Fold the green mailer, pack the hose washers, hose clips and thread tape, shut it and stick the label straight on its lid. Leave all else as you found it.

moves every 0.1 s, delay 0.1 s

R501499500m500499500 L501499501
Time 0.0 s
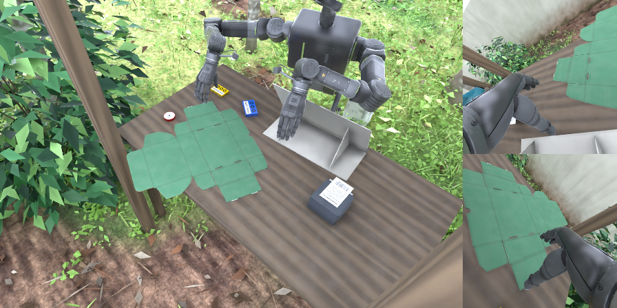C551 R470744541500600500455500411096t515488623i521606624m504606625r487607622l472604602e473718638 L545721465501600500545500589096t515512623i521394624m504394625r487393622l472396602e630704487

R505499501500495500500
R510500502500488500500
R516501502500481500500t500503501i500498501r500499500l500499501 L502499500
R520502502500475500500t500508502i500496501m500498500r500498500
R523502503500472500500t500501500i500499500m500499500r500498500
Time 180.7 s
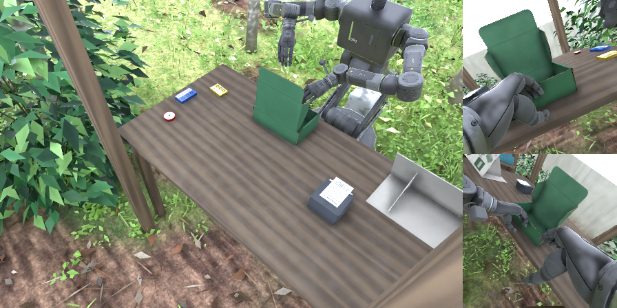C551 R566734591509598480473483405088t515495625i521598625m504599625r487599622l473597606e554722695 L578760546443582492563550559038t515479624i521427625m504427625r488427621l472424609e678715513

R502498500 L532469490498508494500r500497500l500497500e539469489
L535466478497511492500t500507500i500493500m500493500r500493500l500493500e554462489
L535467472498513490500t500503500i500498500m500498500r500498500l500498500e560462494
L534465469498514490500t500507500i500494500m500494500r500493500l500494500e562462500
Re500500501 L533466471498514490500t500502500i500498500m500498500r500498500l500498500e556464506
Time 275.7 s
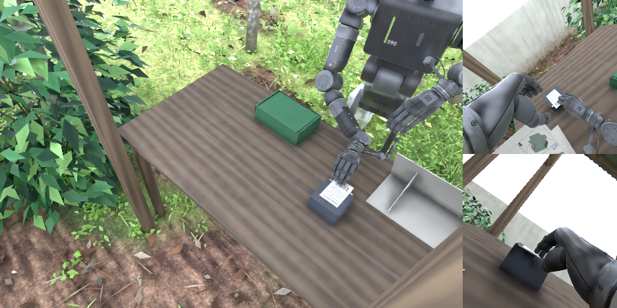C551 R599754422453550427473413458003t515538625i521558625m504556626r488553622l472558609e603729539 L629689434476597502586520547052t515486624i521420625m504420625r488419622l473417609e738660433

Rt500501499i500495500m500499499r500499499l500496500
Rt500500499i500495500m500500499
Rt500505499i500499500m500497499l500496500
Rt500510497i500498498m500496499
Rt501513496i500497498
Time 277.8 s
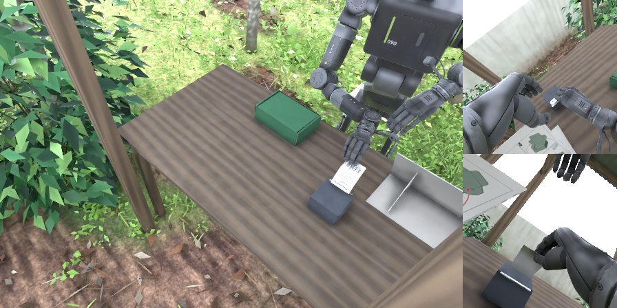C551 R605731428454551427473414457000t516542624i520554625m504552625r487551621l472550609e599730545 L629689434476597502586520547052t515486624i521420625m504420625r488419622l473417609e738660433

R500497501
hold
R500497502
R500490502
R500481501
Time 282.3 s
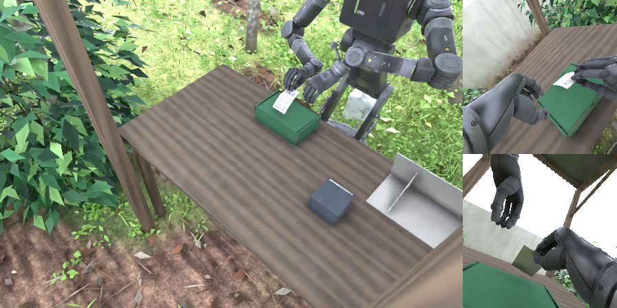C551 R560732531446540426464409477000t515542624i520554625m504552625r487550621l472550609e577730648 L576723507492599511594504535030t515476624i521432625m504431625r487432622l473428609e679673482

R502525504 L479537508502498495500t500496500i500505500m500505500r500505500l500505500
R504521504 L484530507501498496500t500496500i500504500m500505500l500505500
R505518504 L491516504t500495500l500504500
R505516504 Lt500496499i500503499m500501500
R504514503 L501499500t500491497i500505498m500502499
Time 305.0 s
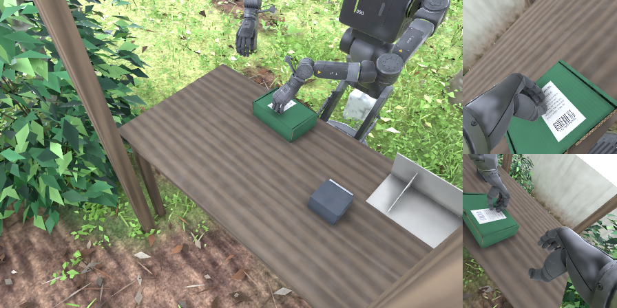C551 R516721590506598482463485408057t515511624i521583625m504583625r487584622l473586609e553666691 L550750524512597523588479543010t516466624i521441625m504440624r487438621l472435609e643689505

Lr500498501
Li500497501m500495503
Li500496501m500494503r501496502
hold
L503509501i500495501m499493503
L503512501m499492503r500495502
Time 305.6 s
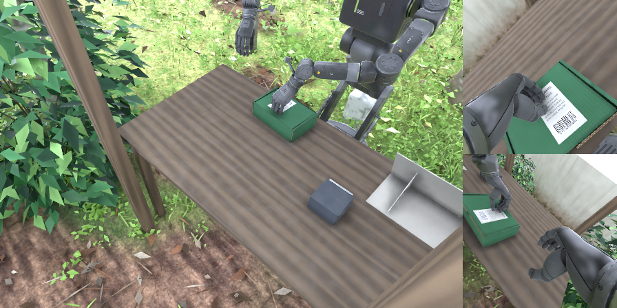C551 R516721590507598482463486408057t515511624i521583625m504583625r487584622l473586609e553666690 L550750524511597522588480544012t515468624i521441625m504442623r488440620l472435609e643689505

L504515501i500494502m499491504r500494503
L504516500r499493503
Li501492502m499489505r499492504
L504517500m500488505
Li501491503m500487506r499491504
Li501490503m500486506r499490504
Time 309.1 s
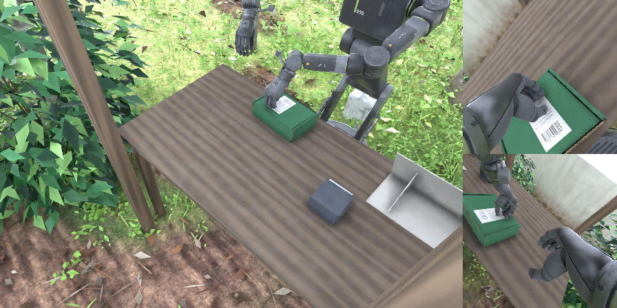C551 R516721590508598482463486408057t515511624i521583625m504583625r487584622l473586609e553666691 L544749532517597516587477544023t515468624i521429628m504432628r487433624l472435609e633687514

L539495531i500510498m500505498
L541501533i500512497m500510496e516507487
L531511525m500509497
L515520512
L504519502m500502499
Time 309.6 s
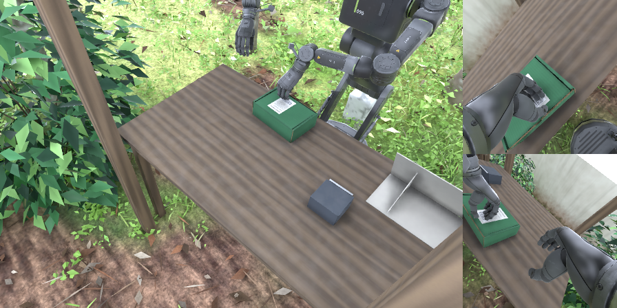C551 R516721590507598482463486408057t515511624i521583625m504583625r487584622l473586609e553666691 L560748545517597516587477544017t515469624i521437625m504436626r487438622l472435609e642690507

L502511500
Li500497502m500496502
Li500496502r500498501
Li500495502m500494502
L505511501i500494502m500494503r500497501
L505513501m500493503
L505515501i500493503m500493504
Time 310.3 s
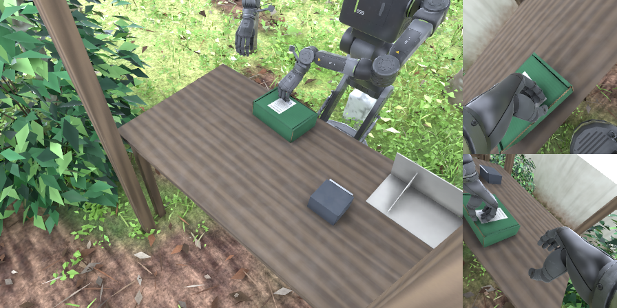C551 R516721590507598482463486408057t515511624i521583625m504583625r487584622l473586609e553666690 L560751545516597516587479544012t515468624i521442624m504442624r488439621l472435609e642692508

L505516501i500492503m500492504r500496501
L505517501i500491503m500491504
Li500489503m500490504
Lm500489504
Li501487504m500488505r499495502
Lm500487505
Li501486504m500486505
L499500499500500500500i502485503m500486505
L501496499501500498500i502484503m500486505r500495502
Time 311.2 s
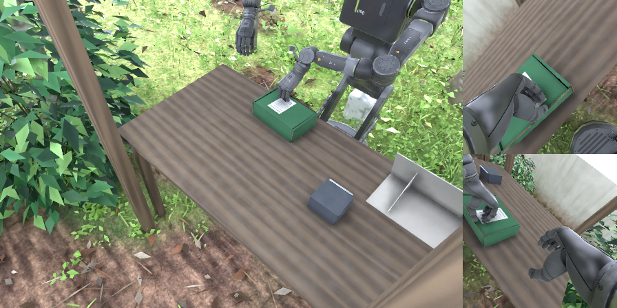C551 R516721590507598482463486408057t515511624i521583625m504583625r487584622l473586609e553666690 L559751545515598516587479544012t515468624i520442624m504441624r487438621l472435609e642692508

L503491499i502486503m500488505r500499501
L510489495502500498500i501494501r500503499
L515488487503500500500i500504499m500497501
L518493482504500502500i499510498m500507497
L519500480505499503500i499510498m500510496
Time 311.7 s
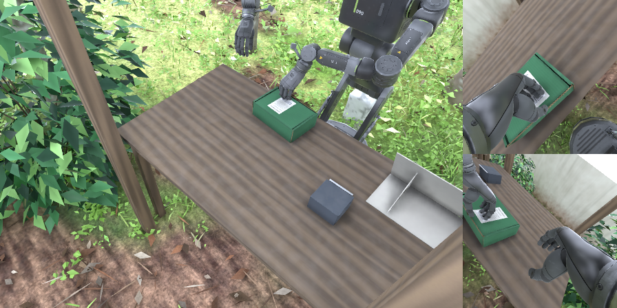C551 R515721590508598482463486408057t515511624i521583625m504583625r487584622l473586609e553666691 L562747543517597518587477544026t515468624i522428628m504427629r487437622l472435609e645691504

L514510485504499502500m500508497
L507519492
L502519499e501506503
hold
Lr500498501
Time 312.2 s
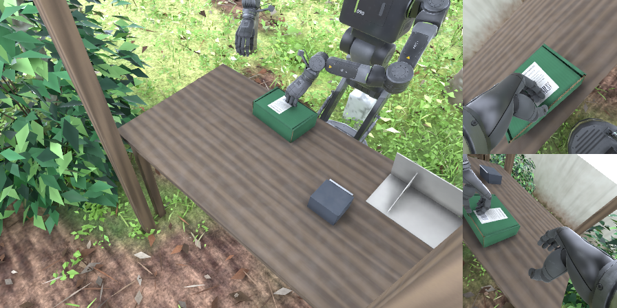C551 R516721590507598482463486408057t515511624i521583625m504583625r487584622l473586609e553666690 L567751537513597522587478544013t515469624i521440625m504441624r487440621l472435609e653694500

Lr500497501
Li500497501m499495503
L503510501i500496501m499494503r500496502
L503513501
L504515501i500495502m500492504r500495502
L504516502i500494502m500491504r500494502
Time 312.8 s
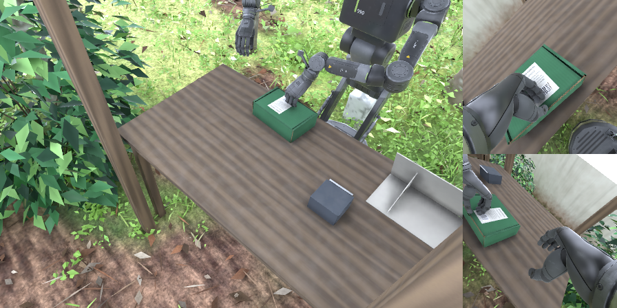C551 R516721590507598482463486408057t515511624i521583625m504583625r487584622l473586609e553666690 L566751537513597522587478544011t515468624i521441624m504443623r487441620l472435609e652693500

L504517502i500493503m500490505r500493503
Li500492503m499489505r500492503
L505517502i500491503m499487505r500491503
Li500490503m499486506r500490503
L505518501i500489503m500485506
Li501489503m500485506r500489503
L499500498500500500500i501488503m500484506r499489504
L500495500501500498500i501487503m500483506
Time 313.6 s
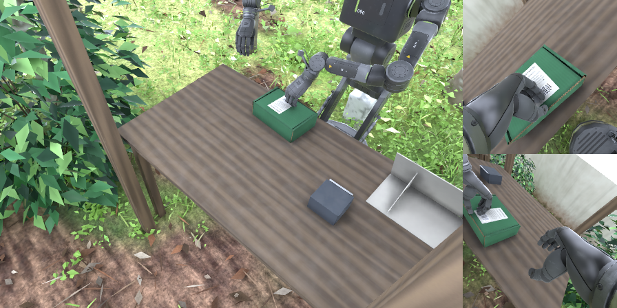C551 R516721590507598482463486408057t515511624i521583625m504583625r487584622l473586609e553666690 L566751537512597521587479544012t515468624i521441625m504442624r488440621l472435609e652694500

L501489503502500497500i501491502m500484505r499491503
L506485502t500501500i500502499m500488503r500497500l500499500
L509482496501499500500i500507498m500494501r500505498
L513483484500498503500t500504500i500503498m500505497r500504497l500496500
L516485474498496505500t500502500i500502499m500511496r500504498l500498500
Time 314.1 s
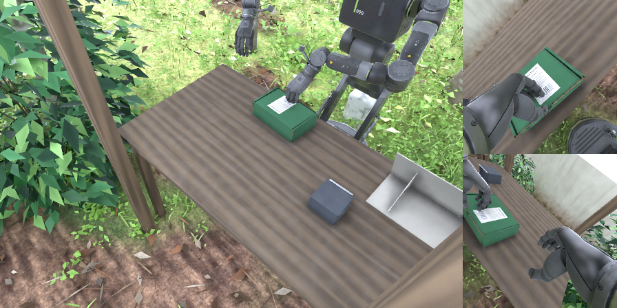C551 R515721590508598482463486408057t515511624i521583625m504583625r487584622l473586609e553666691 L568745537514596523586477545025t515469624i521435626m504424629r487432623l472434609e653691498

L519490463497493508500t500506500i500496500m500505497r500497499l500495500e532495481
L520496456496491511500t500502500i500499500m500503498r500499500l500498500e540499481
L521501451495490513500t500506500i500494500m500496499r500495500l500494500e545504484
L521503450494489514500t500501500i500498500m500499500r500499500l500499500e547506487
L520504452494489514500t500506500i500494500m500494500r500494500l500494500e545507492
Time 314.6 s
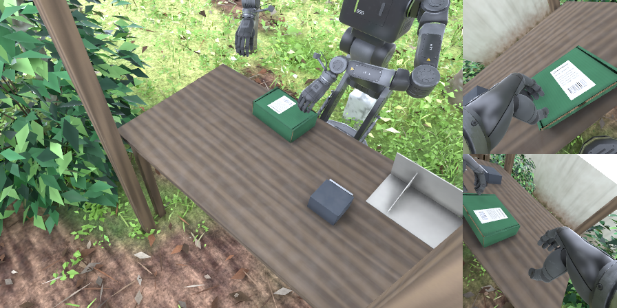C551 R516721590508598482463486408057t515511624i521583625m504583625r487584622l473586609e553666690 L577742515494598516582496558030t515476624i521431625m504431625r487430622l472428609e671690489

L519506455495489514500t500501500i500498500m500498500r500498500l500499500e541508496
L516511463496491511500t500506500i500495500m500495500r500494500l500494500
L511518475497494507500t500502500i500498500m500498500r500498500l500499500
L506525487498496504500t500506500i500495500m500495500r500495500l500495500
L502530496t500502500i500498500m500498500r500498500l500497500
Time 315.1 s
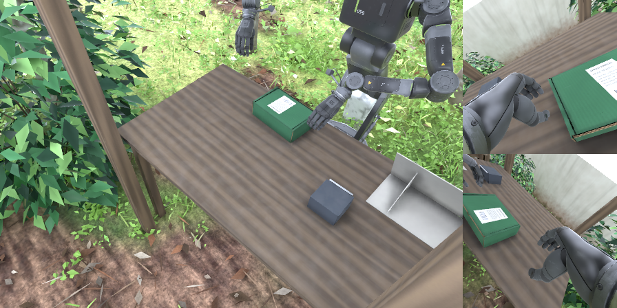C551 R516721590508598482463486408057t515511624i521583625m504583625r487584622l473586609e553666691 L583748496474596507571515569040t515480624i521426625m504425625r487425622l472423609e689695487

L499531502t500506500i499495500m500495500r500495500l500495500
L498530504t500501500i499498500m500498500r500498500
L495524507t500505500i500495500m500495500r500495500l500496500e491512508
L491517512t500505500i500496500m500496500l500496500e487510507
L486509515t500504500e483509508
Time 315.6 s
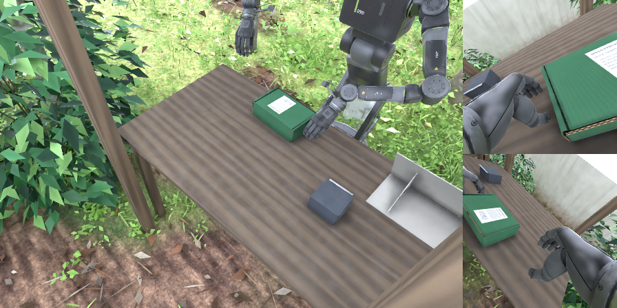C551 R516721590508598482463486408057t515511624i521583625m504583625r487584622l473586609e553666691 L581763498473596506570515569052t515486624i521419626m504419625r487419622l472416609e688703492

L483505519500499500500e480510510
L481501520500498500500e478509511
L480500522e476509512
L480500521500498500500e476508512
L480500521t501501500e476507513
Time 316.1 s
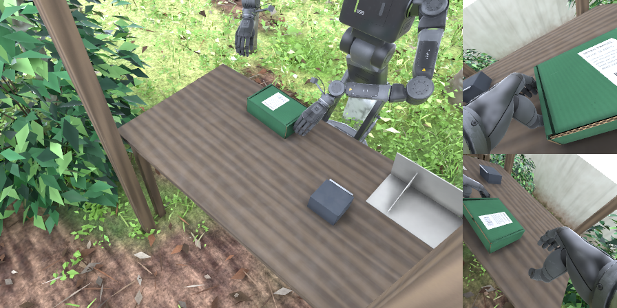C551 R516721590508598482463486408057t515511624i521583625m504583625r487584622l473586609e553666691 L571765508473596506569515571057t514489624i521417625m504417625r487417622l472414609e677707497

L479500521500498501500e475506515
L479499522
L480500522500498500500
L480500521t501500501
L479499521500498500500
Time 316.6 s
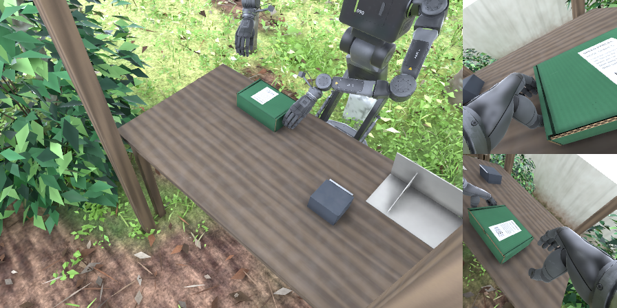C551 R516721590507598482463486408057t515511624i521583625m504583625r487584622l473586609e553666690 L560765519472596505567515573057t515490624i521417625m504417625r487417622l472414609e665710505

L479500521
L479500522500499500500e475501519
L480500521500498500500i500501500e475499519
L484496518t501496499i500503500m500502500
L490492512t500494499i500504500
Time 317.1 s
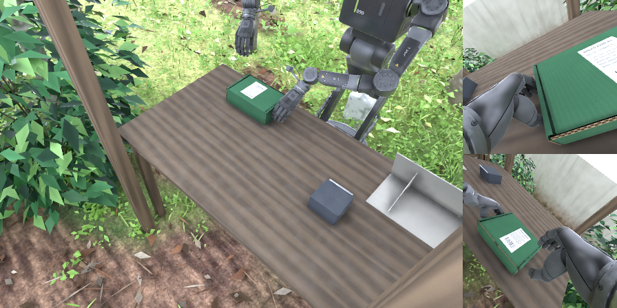C551 R516721590508598482463486408057t515511624i521583625m504583625r487584622l473586609e553666690 L549766530472596504565515575057t515489625i521418625m504417625r487417622l472414609e653712514

L498482502500499501500t500494499
L505470495t500497500i501500500
L508458492t500501500i500499500m500499500e503486483
L508450492t500505500i500497500l500501500e500481481
L506449494t500506500i500497500m500498500e498481484
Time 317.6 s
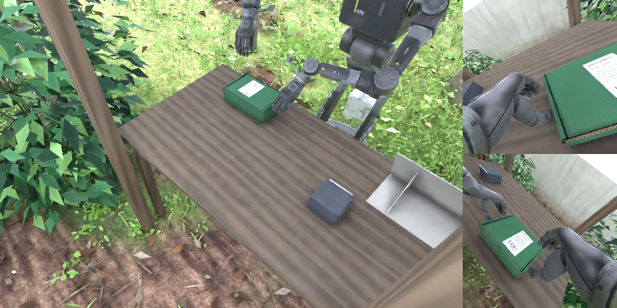C551 R516721590507598482463486408057t515511624i521583625m504583625r487584622l473586609e553666690 L549752530471596504564516575050t515484624i521420625m504418625r487417622l472414609e651709513

L505457496e497484489
L503470497l500499500
L502486499
hold
hold
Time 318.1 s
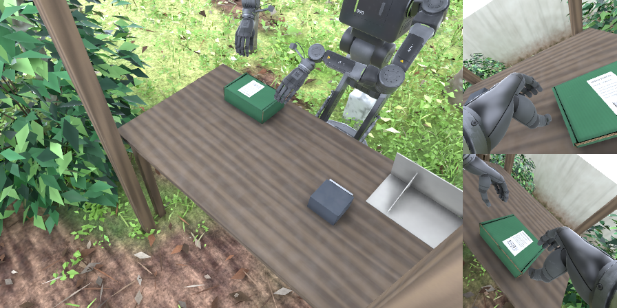C551 R516721590508598482463486408057t515511624i521583625m504583625r487584622l473586609e553666690 L550737528472596504564516575057t515489624i521418625m504417625r487417622l472414609e650702507

L508488490499503500500
L516476480498505500500
L523466469498508500500
L526460464498509500500e530476467
L528457462498510500500e533472467
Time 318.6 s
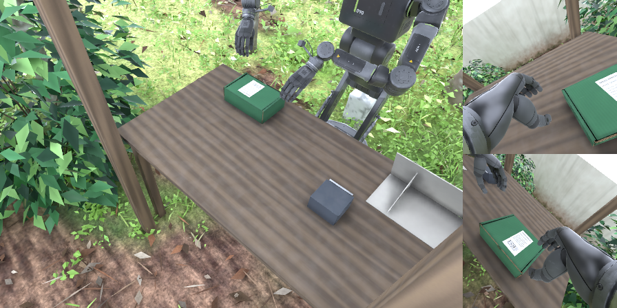C551 R516721590508598482463486408057t515511624i521583625m504583625r487584622l473586609e553666690 L557727519472596504570517569057t515489624i521418625m504417625r487417622l472414609e656698500

L528456462498510499500e534471471
L528456462498511499500e536472475
L528456462498511500500e536472479
L529457462498510500500e536473482
L529456462498510500500
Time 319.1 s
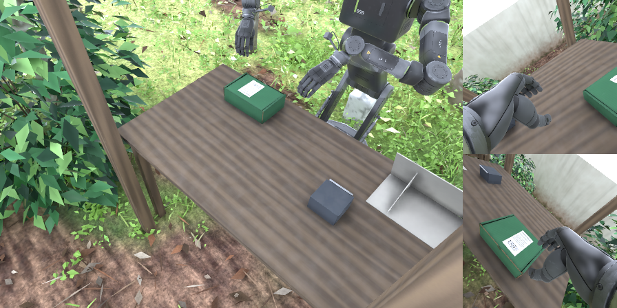C551 R516721590508598482463486408057t515511624i521583625m504583625r487584622l473586609e553666691 L570705500474596505581519555057t515489624i521418625m504417625r487417622l472414609e675684485

L528457462498510500500
L528456461498510500500
L528457462498510499500
L528458463498510499500
L524464468498509500500
